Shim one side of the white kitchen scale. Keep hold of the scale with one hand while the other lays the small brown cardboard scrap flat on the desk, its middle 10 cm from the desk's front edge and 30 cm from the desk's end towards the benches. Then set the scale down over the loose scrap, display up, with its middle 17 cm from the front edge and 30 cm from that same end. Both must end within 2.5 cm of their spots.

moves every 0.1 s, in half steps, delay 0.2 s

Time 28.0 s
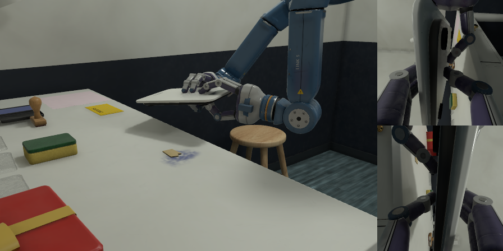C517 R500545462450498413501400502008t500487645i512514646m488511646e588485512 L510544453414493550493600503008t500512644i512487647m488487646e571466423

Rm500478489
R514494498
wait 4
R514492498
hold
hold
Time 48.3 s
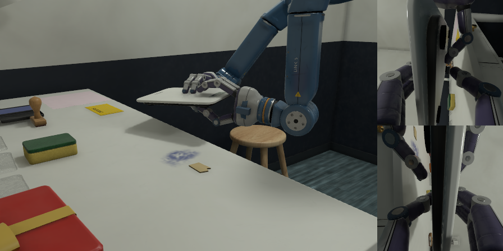C517 R501545462450498413501400502007t500486645i512512646m488510646e588484512 L509545454414493550494600503030t500523646i512477647m488477647e570468423

Lt500494500i500505500m500505500
Lt500495500i500505500m500505500
Lt500495500i500505500m500505500
Lt500495500i500501500m500505500
Lt500495500m500500499
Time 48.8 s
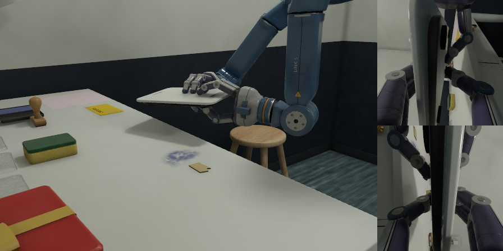C517 R501545462450498413501400502007t500486646i512511646m488510646e588484512 L509545454414493550494600503014t500515646i512483647m488483647e570468423

Lt500492496i500508497m500507497
Lt500482490i500517493m500516493
Lt500474484i500525489m500524489
Lt500474484
hold
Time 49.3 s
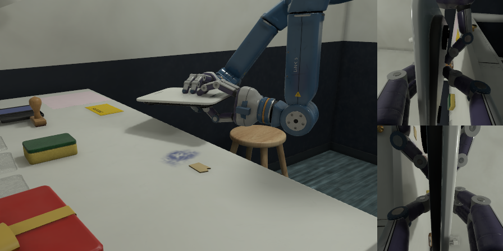C517 R501545462451498413501400502007t500486646i512511646m488510646e588484512 L509545454414493550494600503008t500511645i512486646m488486646e570468423

hold
Rt500517493i500485493m500488494 Lm500523490
Rt500503499i500497499m500498499
Rt500498500i500502500m500502500
Rt500497499i500504500m500504500
Rt500494499i500509500m500511500
Rt500482499i500520501m500521501
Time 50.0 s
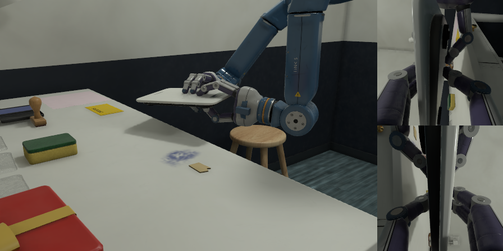C517 R500544463451498413501400502012t500482646i512512646m488511646e588484512 L509545454414493550494600503008t500511645i512486646m488486646e570468423

Rt500478498i500521501m500522500
Rt500481498m500516500
Rt500495500
Rt500503501
hold
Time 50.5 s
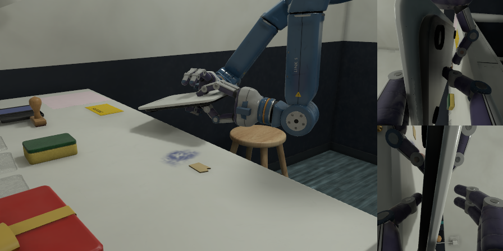C517 R500544463450498413501400502059t500458644i512534647m488534647e588484512 L509546454414494550495600503008t500510644i512485647m488485647e570468423

hold
L502496496
L495496483
L486496467
L476494449t500476486i500524488m500524488
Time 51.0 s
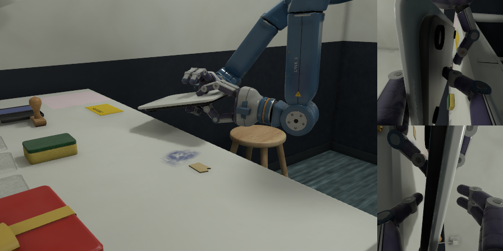C517 R500544463450498413501400502056t500462646i512536647m488536646e588484512 L508546452414494550494600503008t500510644i512485647m488485647e570468421

L469496439
L467496433
L470494430500496500500
L475490428500486500500
L484490434500478497500
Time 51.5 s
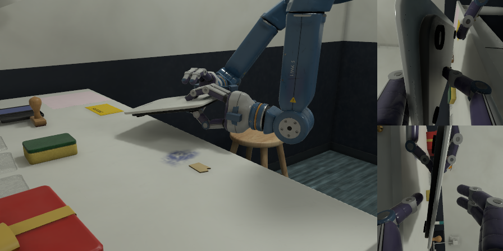C517 R500544462450498413501400502056t500462646i512536647m488536646e588484512 L499546436413494549495600503008t500510644i512486647m488486647e567468405

L496488445502470493500
L504488453500464492500
L505488458500462492500
L505488458502464493500
L505490458502464493500
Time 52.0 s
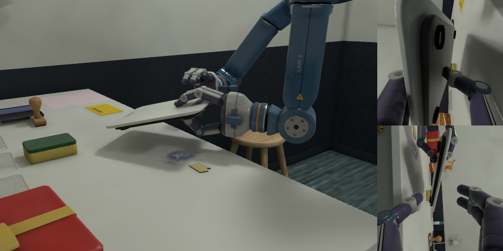C517 R501544462450498413501400502056t500462646i512536647m488536646e588484512 L497544422404500527500600502008t500510644i512486647m488486647e567462404

L507490456500462492500
L507492456500462492500
L505492458502462493500
L504494456502462493500
L504496456499464493500
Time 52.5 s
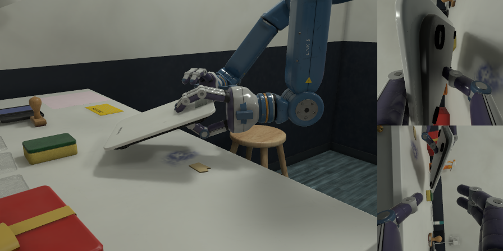C517 R500544462450498413501400502056t500462646i512536647m488536646e588484512 L497543409400508494508600504008t500510644i512486647m488486647e569457411

L505498458499464493500
L505498461500464492500
L504498459502464493500
L503498462500468494500
L505502466500470494500t500476487
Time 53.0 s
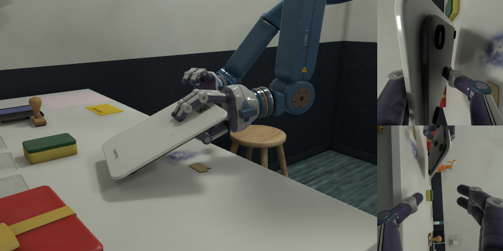C517 R500544462450498413501400502056t500462646i512536647m488536646e588484512 L497544397409516462514599508008t500510644i512486647m488486647e570454416

L504508475500476494500
L505520485500484497500
L505526493500492500500
L506524497500498497500
L506516500502500496500
